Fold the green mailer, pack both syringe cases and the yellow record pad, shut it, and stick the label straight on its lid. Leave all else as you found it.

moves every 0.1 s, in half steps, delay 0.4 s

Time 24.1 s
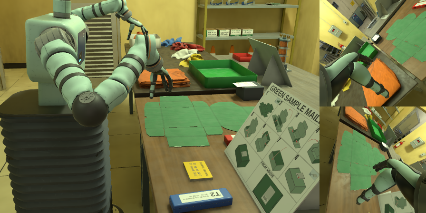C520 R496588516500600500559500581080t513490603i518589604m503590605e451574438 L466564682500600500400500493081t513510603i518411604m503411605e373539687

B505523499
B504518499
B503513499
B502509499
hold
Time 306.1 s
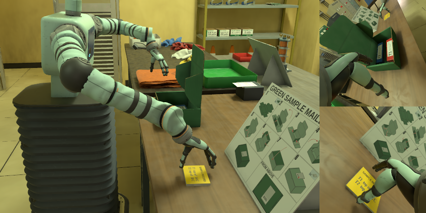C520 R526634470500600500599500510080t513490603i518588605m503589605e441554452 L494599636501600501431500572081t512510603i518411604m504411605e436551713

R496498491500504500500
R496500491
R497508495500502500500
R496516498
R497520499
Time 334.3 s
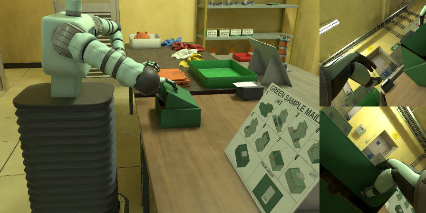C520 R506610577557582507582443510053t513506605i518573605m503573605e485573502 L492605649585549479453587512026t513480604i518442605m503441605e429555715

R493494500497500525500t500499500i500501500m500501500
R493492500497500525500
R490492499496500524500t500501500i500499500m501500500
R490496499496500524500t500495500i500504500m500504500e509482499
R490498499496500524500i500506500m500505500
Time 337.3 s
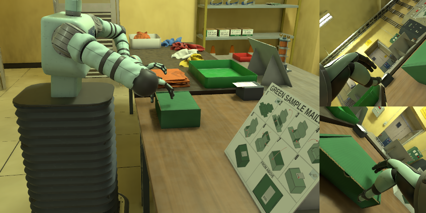C520 R499612576518598502597482514076t512494604i518584605m504582606e483573499 L502606643580559494442581510026t513480604i518442605m503441605e436560711

R526454459495462518500 L530472476505496544500
R521458451498460508500 L518460484502506547500e536426493
R517458441500460500500 L505448492502518547500
R510450431503462493500 L492440498501530542500
R504440426506464491500 L479436504500538536500
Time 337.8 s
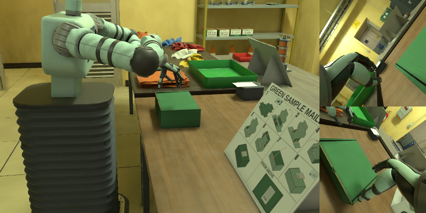C520 R507597569493600497590508544077t512494604i518585605m504584605e484553486 L517606634555582513417555504026t513480604i518442605m503441605e454564700

R502426422506468491500 L475436509497540528500
R501426432506474494500 L474440512496540524500
R503442453503482498500 L474444512499540520500
R503464472502490499500 L477448513498538516500
R502484489 L479454511498536516500
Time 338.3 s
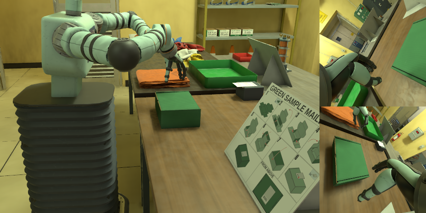C520 R511582550497600498568503573077t512494604i518585605m504584605e470544468 L515592633523597506406520528026t513480604i518442605m503441605e455541704

L479454511500534514500
L480454510503534515500
L484462505502528513500
L492480503502514506500
L497494502
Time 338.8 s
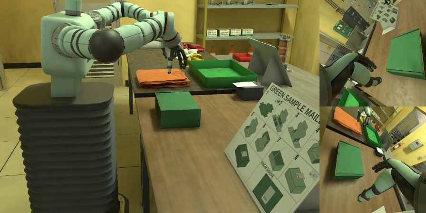C520 R512572541500600500559499581077t512494604i518585605m504584605e460536460 L508578635507600499420506560026t513480604i518442605m503441605e443526708

L498498501501500502500
hold
hold
hold
hold
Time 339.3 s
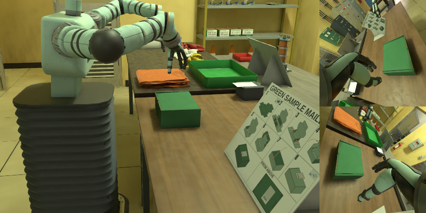C520 R512572541500600500559500581077t512494604i518585605m504584605e460536460 L505572636501600500431501572026t513480604i518442605m503441605e441523709

R497498499
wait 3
R498506501e506516501 L497506499e504516502
R498522501e508530502 L498522501e508538502
R500538500499500503500e509540499 L500538500498500501500e509558506
R502546499e509542499 L502546499e510562505
R500544500e508540497 L500544500e510554505
R498538501e508540497 L498538501501500502500e509550503
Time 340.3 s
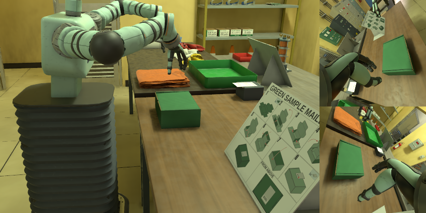C520 R512573541500600500559500580077t512494604i518585605m504584605e460538460 L505573636500600500431500572026t513480604i518442605m503441605e442524709

R497528499e508532497 L496528501e509542503
R496532501e508536497 L497530499e508546505
R497532499e508538497 L497532499e509546503
R499528498e508532497 L497528499e507538503
R497532499e508536497 L497532499e508546505
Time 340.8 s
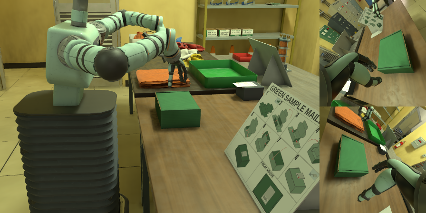C520 R512586542499600500559501580077t512494604i518585605m504584605e462549460 L506586637499600500431499572026t513480604i518442605m503441605e444539710

R497528499e508536497 L497530499e508546505
R496524501e508532497 L497526499e508540505
R496520501e508532497 L496520501501500497500e505544504
R496508501501500497500e506524498 L494508499e505536504
L497498499e506516501
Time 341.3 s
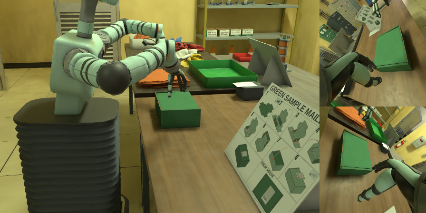C520 R512595541499600500559501580077t512494604i518585605m504584605e463558459 L506595636499600500431499572026t513480604i518442605m503441605e445551712

Le506504498
hold
hold
L500500500
L519500500496492493500
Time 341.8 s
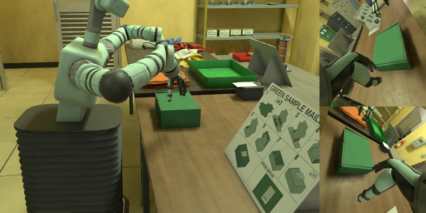C520 R512599542501600500559500580077t512494604i518585605m504584605e464564458 L506599636500600500431500572026t513480604i518442605m503441605e446559713

L552498499491476482500
L574498497488462474500
L584500493489458472500
L586502492491456468500
L584502493493456467500
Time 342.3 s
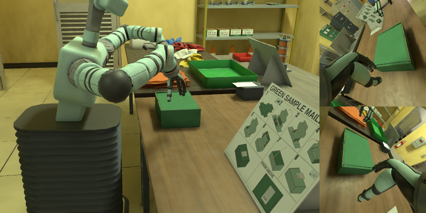C520 R512599542500600500559500580077t512494604i518585605m504584605e464563458 L509599636504600498427504568026t513480604i518442605m503441605e446560713

L579504496494456466500
L577504500495456463500
L575502506497458462500
L576502510500460460500
L580500520499464455500
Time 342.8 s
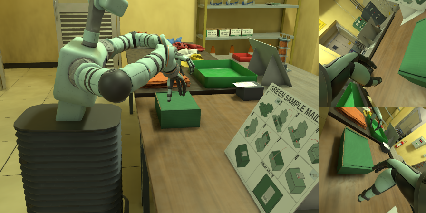C520 R512599542500600500559500580077t512494604i518585605m504584605e464563458 L533600635532595496411531534026t513480604i518442605m503441605e458569709

L588498533498468453500
L593494547498476453500e521544470
L594488560498486453500e511524481
L590488565498496456500e507516486
L578498561496502464500e507516486
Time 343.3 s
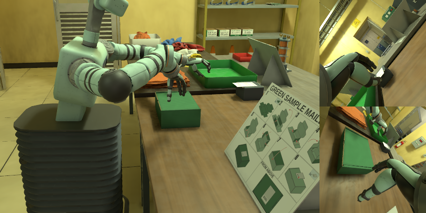C520 R512599541500600500559500580077t512494604i518585605m504584605e464563458 L557601639563577511423563501026t513480604i518442605m503441605e471586699

L557508547496506476500
L532512524500504488500
R497496499 L512508511501502494500
L502502503
L498498501
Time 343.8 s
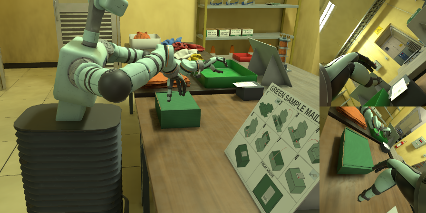C520 R512599541500600500559500580077t512494604i518585605m504584605e464563458 L582599654585550514450586492026t513480604i518442605m503441605e474593694

hold
hold
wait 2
L498494501
hold
hold
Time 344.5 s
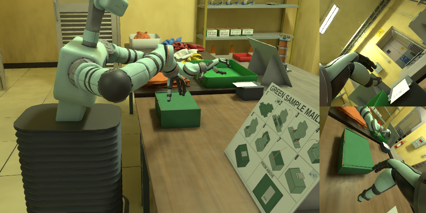C520 R512599541500600500559500580077t512494604i518585605m504584605e464563458 L586601657587547513453588493026t513480604i518442605m503441605e475595692

hold
L510532508
L524568515500502500500
L530578516500504500500e514532470
L530572516500504500500e518526465
L531556511e522522457
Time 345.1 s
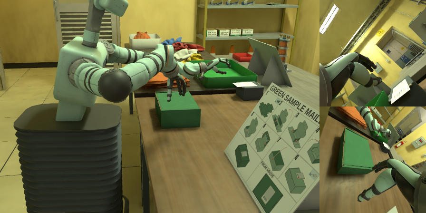C520 R512599541500600500559500580077t512494604i518585605m504584605e464563458 L586601657587547513454588493026t513480604i518442605m503441605e475595692

L530538506t500498500i500502500m500502500e526514452
L529520505t500496499i500504499m500502499e527504456
L527502504t500499500i500502500m500502500
L524498504t500497500i500503500m500502500
L523496502t501487497i499509498m500505499
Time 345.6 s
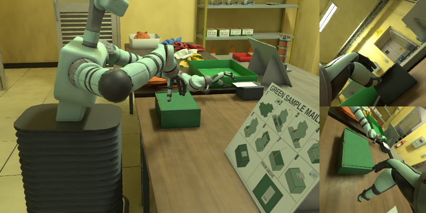C520 R512599541500600500559500580077t512494604i518585605m504584605e464563458 L596621661588547510453588495026t513480604i518442605m503441605e479603684

L513496501t500501500i500501500m500501500
Lt501491498i500506498m500504499
Lt499506502i500495501m500499501
Lt500502502i500500501m500502501
Lt499500502i500501502m500504501
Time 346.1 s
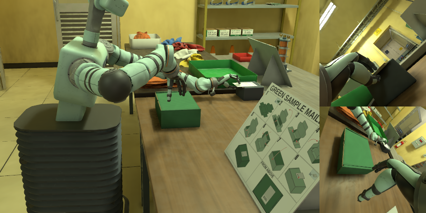C520 R512599541500600500559500580077t512494604i518585605m504584605e464563458 L603623661588547510453588495012t513472603i517449604m503446605e485603674

Lt500496500m500505500
Lt500494500i500506500m500506500
Lt500494500i500507500m500506500
Lt500495500i500507500m500506500
Lt500495499i500503499m500501499
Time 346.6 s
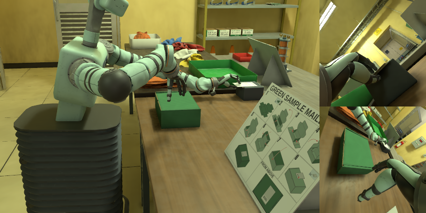C520 R512599541500600500559500580077t512494604i518585605m504584605e464563458 L604623662588547511453588495012t513473605i518449606m503449606e485602674

Lt501493498i500508497m500504498
Lt502480491i499516493m501508495
Lt504470483i498524487m501513493
L497502499t505467480i497526485m501513493
Lt504469481
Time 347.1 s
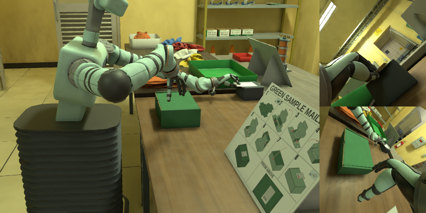C520 R512599541500600500559500580077t512494604i518585605m504584605e464563458 L603623661588547511453588495001t513468605i518454607m503453606e485602674

Lm500513493
Lt505471482
L497502502
L496488501
L496472501
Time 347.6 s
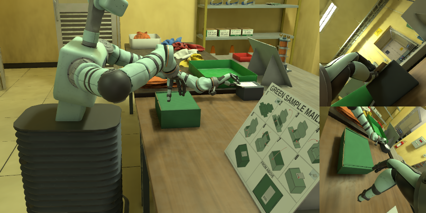C520 R512599541500600500559500580077t512494604i518585605m504584605e464563458 L604622661588546511454589495000t512463603i518456606m501455605e485602673

L496456501
L493444500
L492438498
L493434500
L493432500e500464519
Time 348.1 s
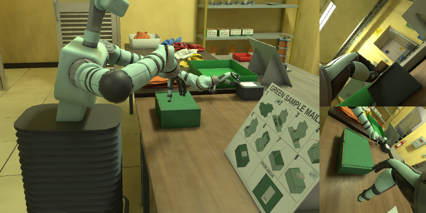C520 R512600541500600500559500580077t512494604i518585605m504584605e464563458 L604619662588547511453588495000t512463603i517457606m503456605e485601675

L490428499e500460522
L487424499e498462518
L487430499e499466513
L492456498e501478504
L496484501
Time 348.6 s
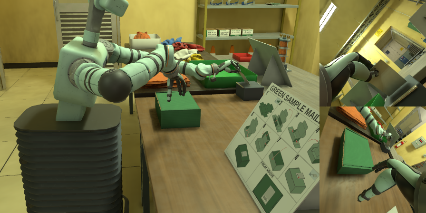C520 R512599541500600500559500580077t512494604i518585605m504584605e464563458 L603602661588547511453588495000t513463603i517456606m503456605e484594681

hold
hold
L497494499
R496486501e504498502 L494482499499500498500e498516487
R494470499e499484503 L494464499e493524474
